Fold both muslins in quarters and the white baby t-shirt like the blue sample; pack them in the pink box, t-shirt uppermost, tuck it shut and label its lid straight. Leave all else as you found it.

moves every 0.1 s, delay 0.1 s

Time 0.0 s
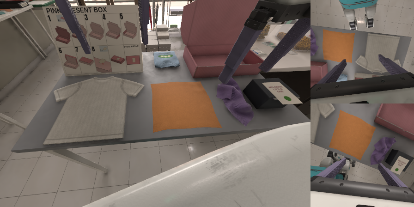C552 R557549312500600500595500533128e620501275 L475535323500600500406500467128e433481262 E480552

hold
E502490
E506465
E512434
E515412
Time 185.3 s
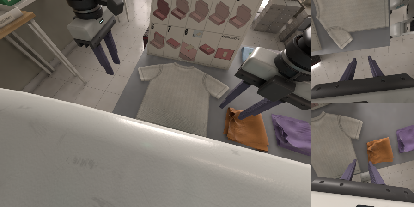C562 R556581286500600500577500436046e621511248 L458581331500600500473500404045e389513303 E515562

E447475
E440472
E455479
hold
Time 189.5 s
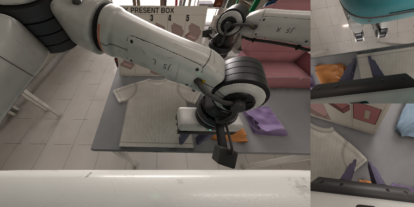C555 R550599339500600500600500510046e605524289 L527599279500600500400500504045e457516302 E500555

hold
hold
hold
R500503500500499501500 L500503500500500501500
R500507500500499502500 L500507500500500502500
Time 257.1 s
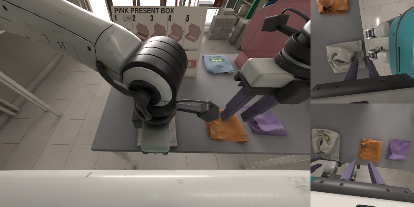C555 R554574289500600500600500496048e624518264 L498589279500600502496502400030e428505300 E500555

L500485509499500500500e494493496
L500486510
L499489509499500500510
L500491509
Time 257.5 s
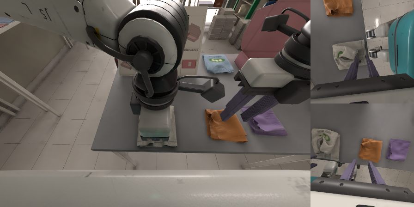C555 R554574289500600500600500496048e624518264 L498582283501600500496500400030e425503299 E500555

L500493510
L500493512
L500494513
L501494514
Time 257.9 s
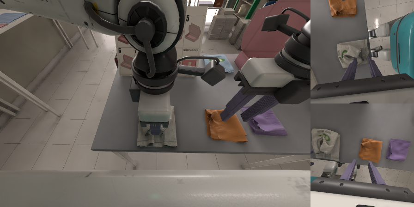C555 R554574289500600500600500496048e624518264 L498579288501600500496500400040e424503299 E500555

L501494515
L500495516
L500496516
L501497516
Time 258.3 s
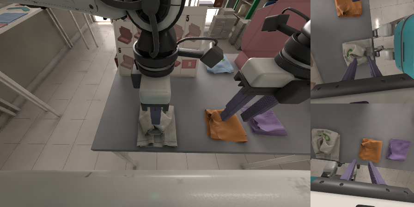C555 R554574289500600500600500496048e624518264 L499577295501600500496500400040e423504299 E500555

L501497516
L500498515
L500499513
L500499512
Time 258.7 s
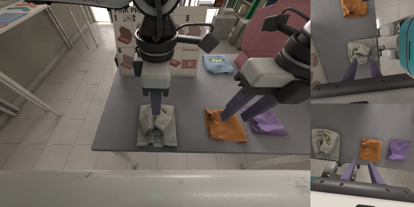C555 R554574289500600500600500496048e624518264 L499576302501600500496500400040e423505299 E500555

L501500510
L501500508
L500500506
L500500504
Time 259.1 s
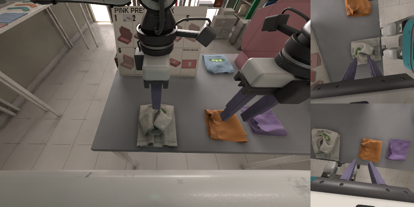C555 R554574289500600500600500496048e624518264 L499575306500600500496500400040e424506300 E500555

L500500502
hold
hold
L500500500500501500460
L500500500500502500500
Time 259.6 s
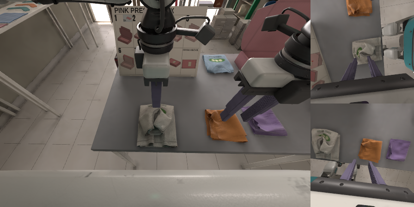C555 R554574289500600500600500496048e624518264 L499575307500600500496500400040e424506300 E500555

L500501499500504500500
L500501499500506500500
L500501499500509500500
L500502499500511500500
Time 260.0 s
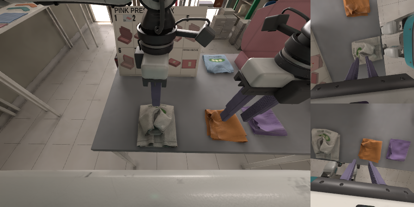C555 R554574289500600500600500496048e624518264 L499576306500600500488500401004e424507300 E500555

L500503499500513500500
L500503499500515500500
L500503499500517500500
L500503499500517500500e501502501
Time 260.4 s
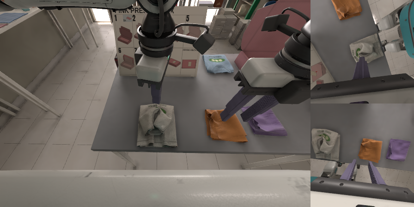C555 R554574289500600500600500496048e624518264 L499577306500600500467500406000e424509301 E500555

L500504499500517500500
L500504499500518501500
L499505499500518501500
L500505499500518500500
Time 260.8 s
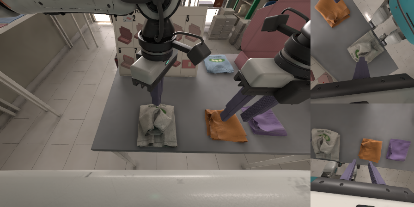C555 R554574289500600500600500496048e624518264 L499579305500600500443500418000e424511302 E500555

L500505499500518500500
L500505499500518500500
L500505499500518500500
L500505499500518500500
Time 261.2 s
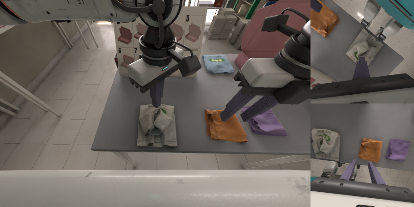C555 R554574289500600500600500496048e624518264 L499581305500600500422500437000e424514303 E500555

L500506498500518500500
L500506499500517500500
L499506500500517500500
L499507499500518500500
